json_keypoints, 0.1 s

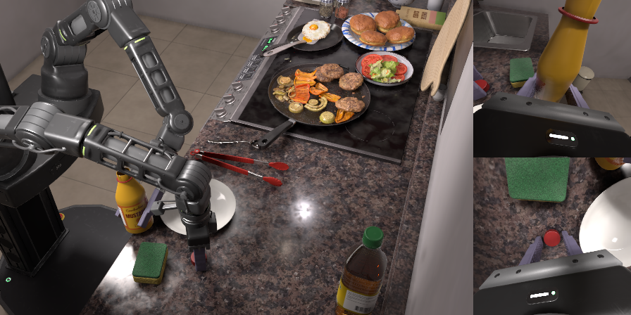R 679 -223 19, 0 0 -100, -52 85 0, 48. L 496 -206 62, -10 -87 -49, -99 15 -8, 59. Camera 1041 -872 1065, -27 66 -70, 93 37 -1
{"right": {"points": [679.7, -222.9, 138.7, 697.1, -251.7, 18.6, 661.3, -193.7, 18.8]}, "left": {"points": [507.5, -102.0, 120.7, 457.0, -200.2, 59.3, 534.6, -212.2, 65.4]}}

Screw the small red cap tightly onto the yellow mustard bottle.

{"right": {"points": [678.2, -222.5, 138.9, 686.0, -234.6, 18.9, 671.2, -210.6, 18.8]}, "left": {"points": [507.6, -101.8, 121.1, 459.6, -200.4, 59.9, 532.3, -211.7, 65.6]}}
